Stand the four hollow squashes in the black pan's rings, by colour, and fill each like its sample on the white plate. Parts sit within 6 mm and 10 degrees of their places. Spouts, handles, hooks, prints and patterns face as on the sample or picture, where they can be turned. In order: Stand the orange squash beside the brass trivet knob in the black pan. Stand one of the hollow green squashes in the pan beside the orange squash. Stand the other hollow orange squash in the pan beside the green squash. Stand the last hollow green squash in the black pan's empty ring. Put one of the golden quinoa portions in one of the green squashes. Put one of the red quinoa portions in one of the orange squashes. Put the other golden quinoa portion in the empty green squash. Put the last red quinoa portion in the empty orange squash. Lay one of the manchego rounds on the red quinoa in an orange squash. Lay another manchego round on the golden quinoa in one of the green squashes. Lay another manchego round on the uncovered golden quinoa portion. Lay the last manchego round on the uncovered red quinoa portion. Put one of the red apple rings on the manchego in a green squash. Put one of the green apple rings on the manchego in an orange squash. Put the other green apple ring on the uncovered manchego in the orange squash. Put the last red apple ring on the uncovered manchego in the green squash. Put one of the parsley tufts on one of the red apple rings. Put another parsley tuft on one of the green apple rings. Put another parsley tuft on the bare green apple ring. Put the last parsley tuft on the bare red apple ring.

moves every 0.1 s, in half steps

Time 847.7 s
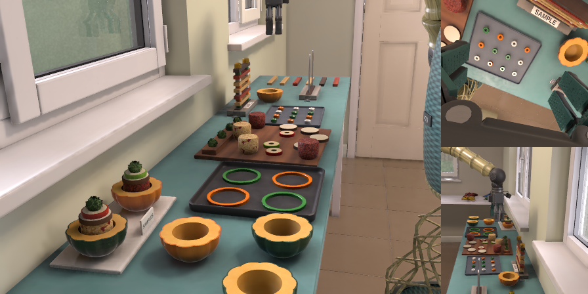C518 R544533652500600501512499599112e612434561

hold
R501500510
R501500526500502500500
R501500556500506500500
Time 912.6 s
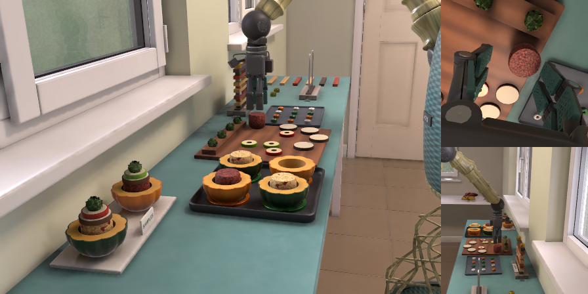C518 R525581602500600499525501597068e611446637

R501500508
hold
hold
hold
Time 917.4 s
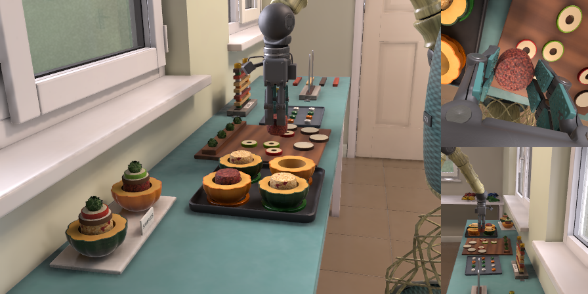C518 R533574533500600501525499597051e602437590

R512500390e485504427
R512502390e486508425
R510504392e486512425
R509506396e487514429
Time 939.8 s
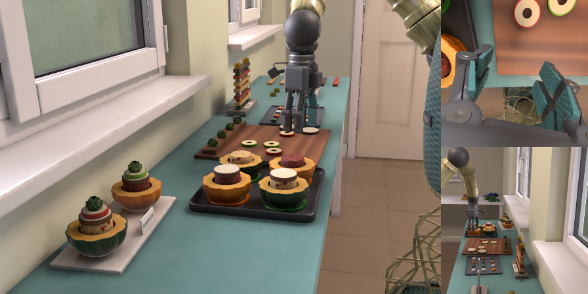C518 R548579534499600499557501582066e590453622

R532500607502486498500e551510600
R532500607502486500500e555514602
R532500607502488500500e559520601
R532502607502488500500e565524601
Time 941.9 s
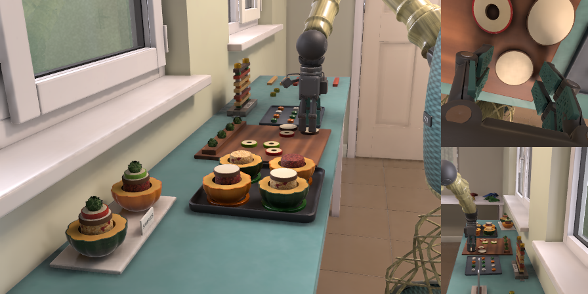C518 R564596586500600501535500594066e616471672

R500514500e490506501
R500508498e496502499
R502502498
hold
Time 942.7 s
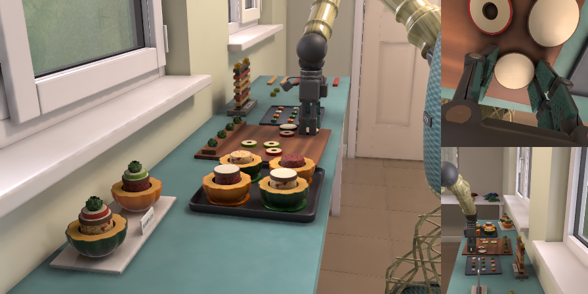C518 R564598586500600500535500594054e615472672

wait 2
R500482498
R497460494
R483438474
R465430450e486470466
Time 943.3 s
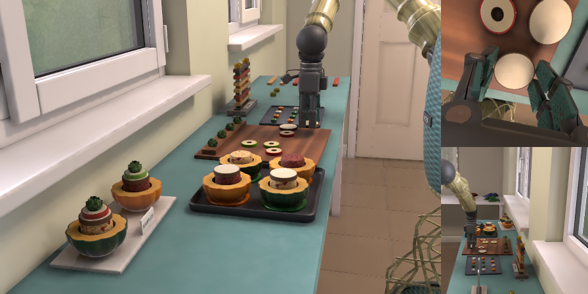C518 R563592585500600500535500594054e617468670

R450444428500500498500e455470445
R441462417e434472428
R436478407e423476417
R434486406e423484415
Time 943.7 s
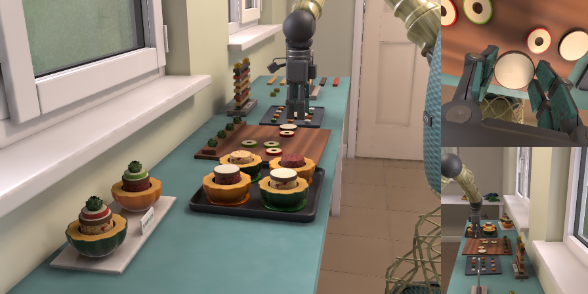C518 R550580567500600500535499594054e605462655

R436494407e425492415
R436498407e427498417
R433500406e429502416
R433500406e433508416
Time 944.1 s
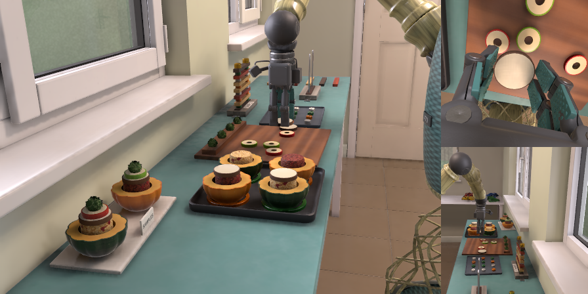C518 R536579547501600501535499594054e589461636

R433502406e435512416
R435502405e439516417
R436500407e443518419
R434500408e447522418
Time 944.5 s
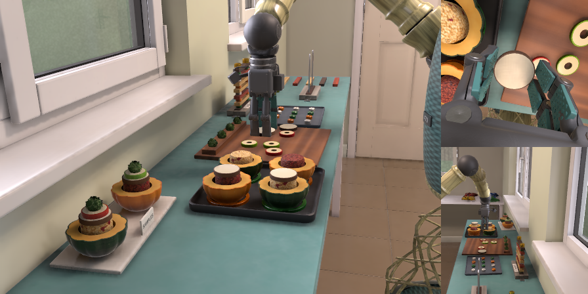C518 R522579527501600501535499594054e575464618

R434502408e449526416
R438502413e456526421
R451502432e468522438
R468502456e479516460
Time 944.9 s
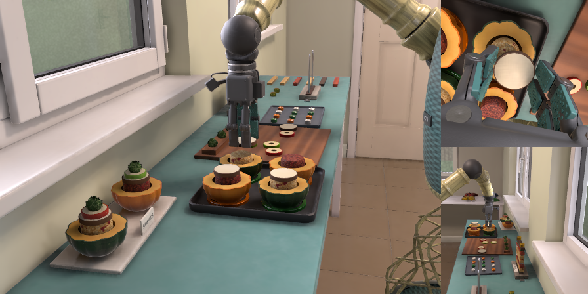C518 R509580509501600501535499594054e566470601

R485500480
R495500495
hold
hold
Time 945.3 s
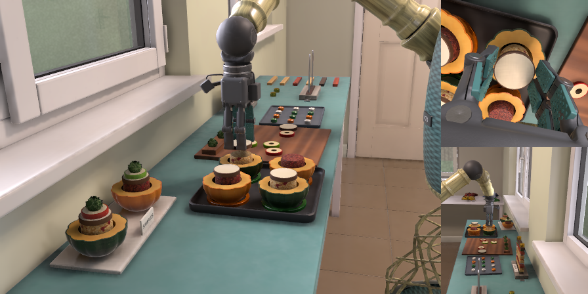C518 R508580506500600500535500594054e564471599

R500512500
R502524500
R502524498
R500514498500500500512
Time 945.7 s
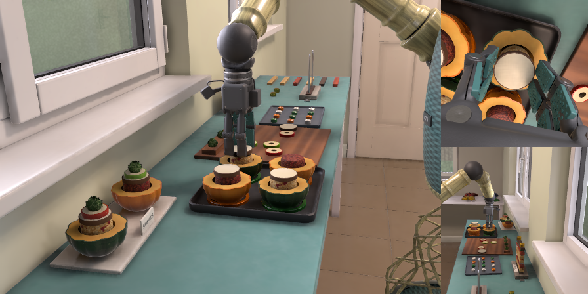C518 R508584506500600500535500594054e563472598

hold
hold
hold
hold
hold
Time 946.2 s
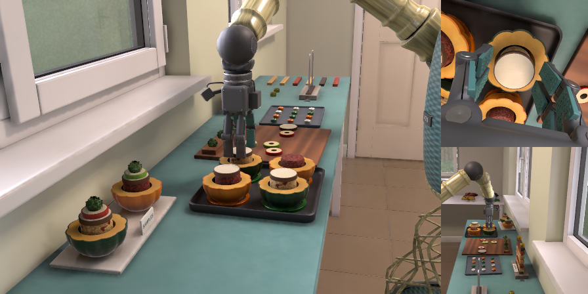C518 R508584506500600500535500594066e563472598

R505486507
R511472521500502500500e515486526
R525474553500508500500e529478551
R537484584500514500500e541470571
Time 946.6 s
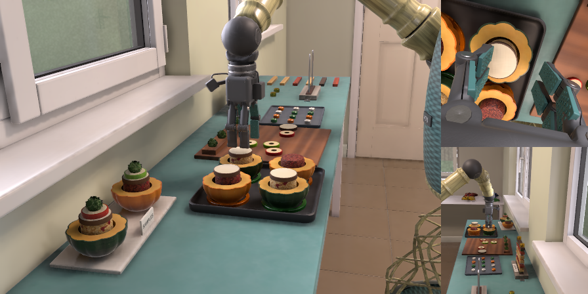C518 R511580514500600500538500592066e567469603

R543490601500522500500e553466580
R548494605500528500500e556466577
R547498603500530500500e560470575
R547498603502532498500e561472571
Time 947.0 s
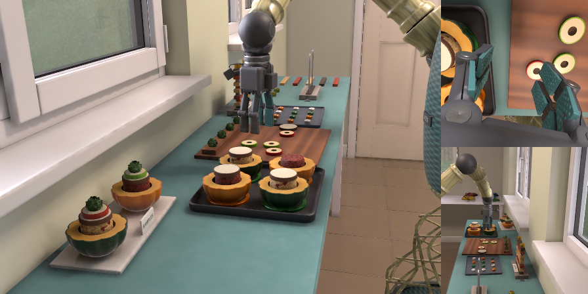C518 R521579536499600500556501583066e579461621

R547500603502532498500e563476571
R545500601500530498500e565478568
R545500603500530498500e569482568
R545500603502530500500e571486568
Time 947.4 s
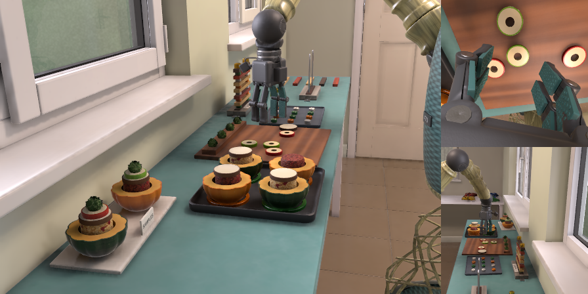C518 R531579559500600499574501567066e594457636

R547502603502530500500e573488565
R545502603502530498500e573492563
R545506603502532498500e574496561
R545514601502532500500e572500557
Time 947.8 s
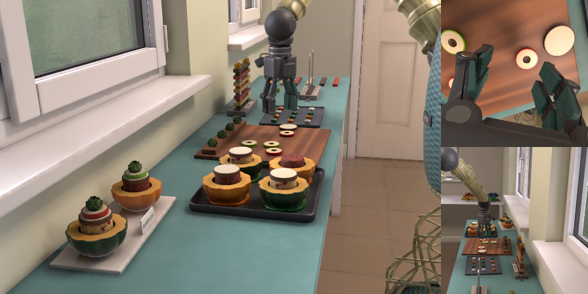C518 R540580579500600499586501551066e610456651

R543524597502530500500e565504550
R540534590502528500500e553506540
R526538561502524498500e525504519
R514536532502520498500
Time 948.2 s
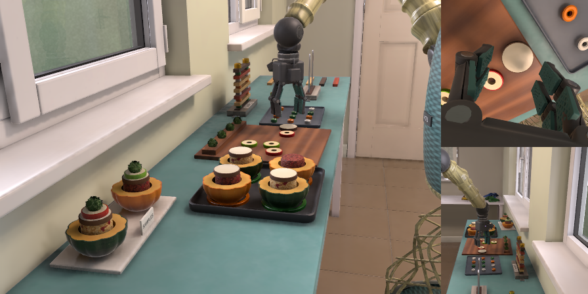C518 R549587597500600498595500530066e622457661

R502522512504512499500
hold
hold
R502516498e488508502
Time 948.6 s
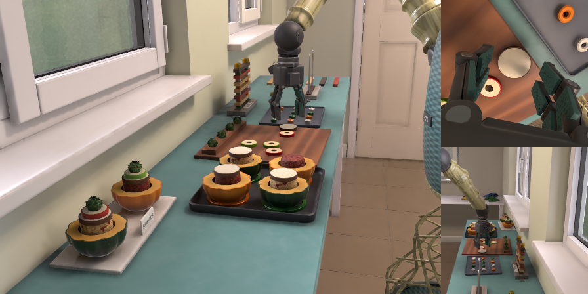C518 R549589598500600500596500527066e621456659

R503530496
R502534498
R502528500
R500520498
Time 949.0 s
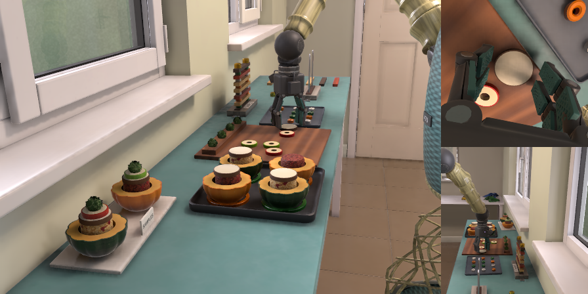C518 R549596598500600500596500527066e616458658

R500514500
R500508500
hold
hold
R500498500500500500487
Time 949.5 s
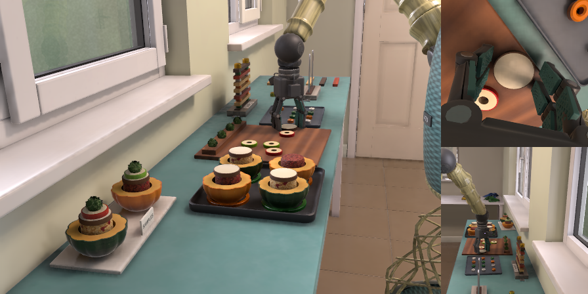C518 R549598598500600500596500527066e614458657

hold
hold
R500500498
hold
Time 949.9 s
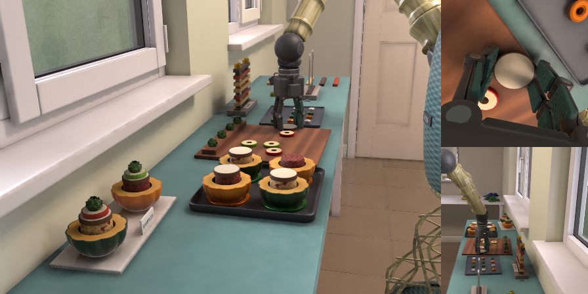C518 R549598598500600500596500527054e614458657

hold
hold
R500484500e513500510
R499464494e524496511
R499444474e524484495
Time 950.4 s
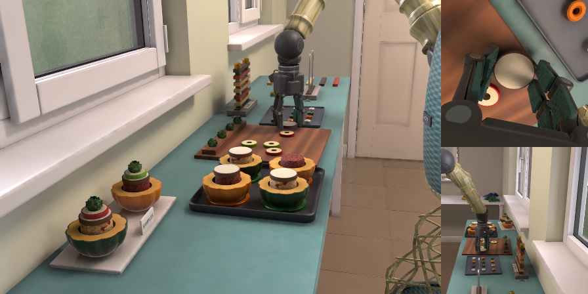C518 R549594598500600500596500527054e617458659

R493432448e513472476
R490440423e490470455
R488458407e470472439
R487476401e457476431
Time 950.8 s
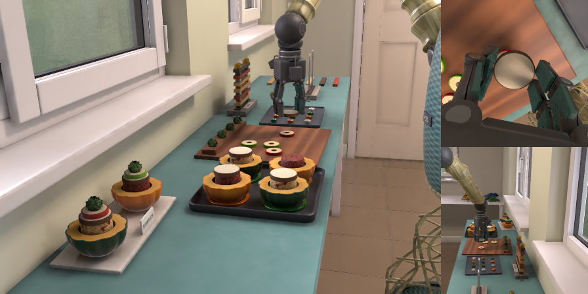C518 R547582582500600501596500527054e616451649

R487486397e450480428
R487492395e448484424
R486496393e449488420
R487498395e450492422
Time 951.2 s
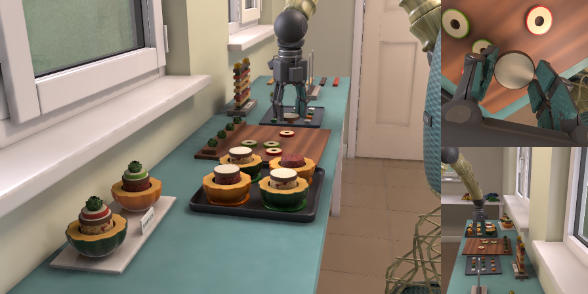C518 R545580560500600501596500527054e605447632

R487500395e451494420
R485502395e453496419
R486502393e455500419
R486500393e459504419
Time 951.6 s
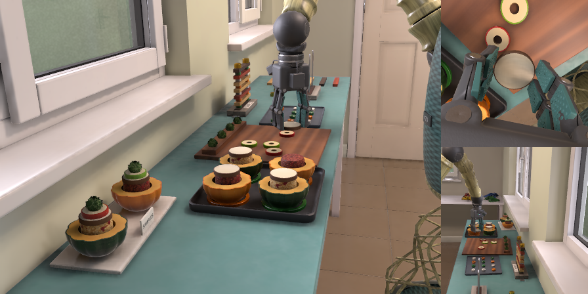C518 R542580537500600501596500527054e595446614

R485500395e463506418
R485500395e466508420
R487502395e466510420
R487502397e468512421
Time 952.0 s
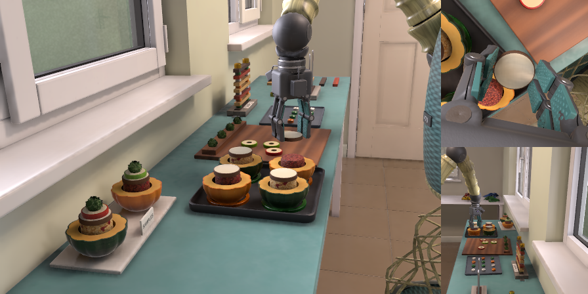C518 R539580514500600501596500527054e587447595

R488500403e474514427
R490500425e481512444
R494500450
R497500478
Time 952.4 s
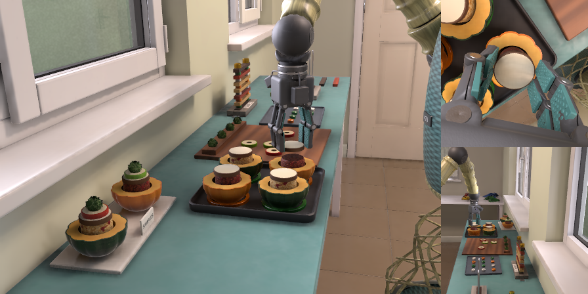C518 R537580498500600501596500527054e583450582

hold
R498500500
hold
R500502500
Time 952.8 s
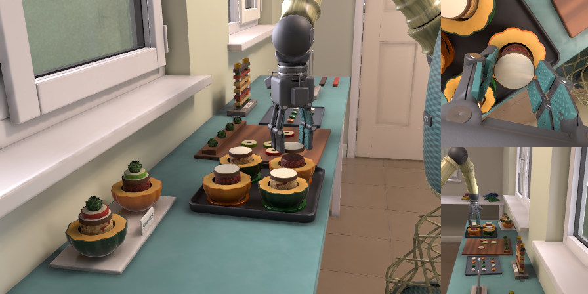C518 R536580497500600500596500527054e583450582

R500514502
R500524502
R500522500
R502514498500500500512
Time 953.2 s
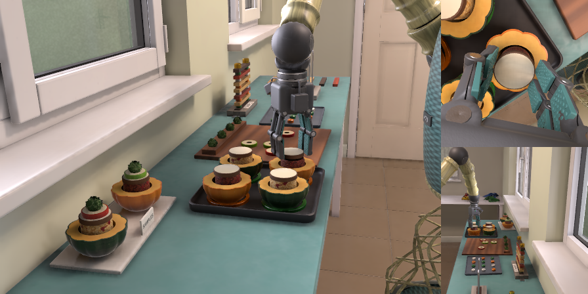C518 R536584497500600500596500527054e582451580

hold
hold
hold
hold
hold
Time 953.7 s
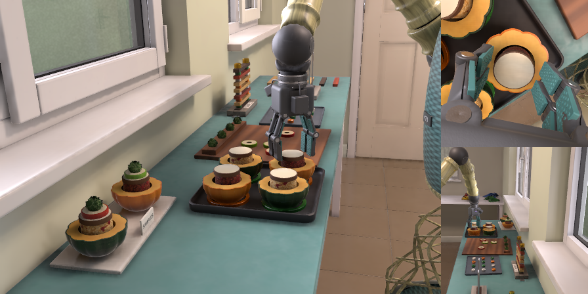C518 R536584497500600500596500527066e581451580

R501486504e504498516
R498472514
R494472549
R490482582500500500490e515490573
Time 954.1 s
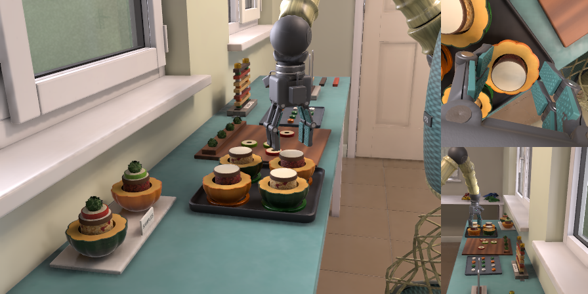C518 R536580504500600500596500527066e584449585

R489492600e515496587
R485498607e517498587
R487502604e519500582
R489508602e518504576
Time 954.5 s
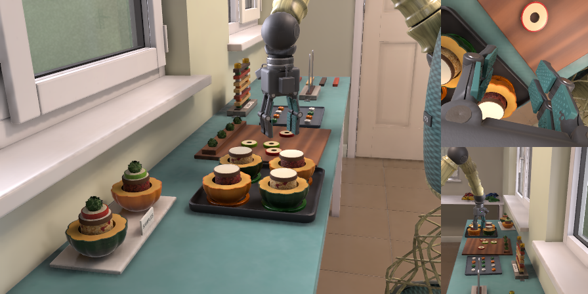C518 R533579527500600500596500527056e587449604

R488526596e510510565
R489540584e500516550
R493542553
R497536525
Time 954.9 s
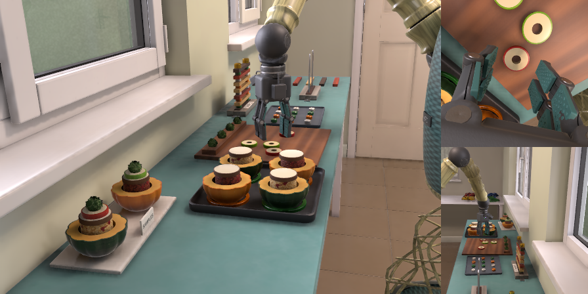C518 R531587542500600500596500527056e588452616

R501522504
hold
R500500500
hold
R500502500
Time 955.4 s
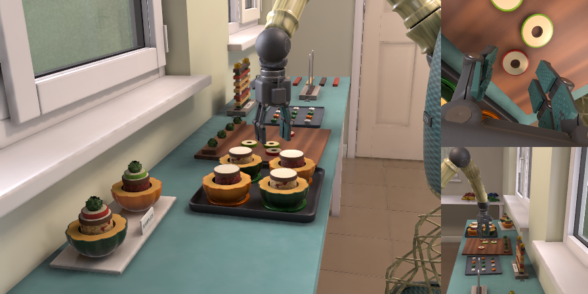C518 R531589543500600500596500527056e587453615

R502516500
R504528499
R502532500e481512494
R502528500
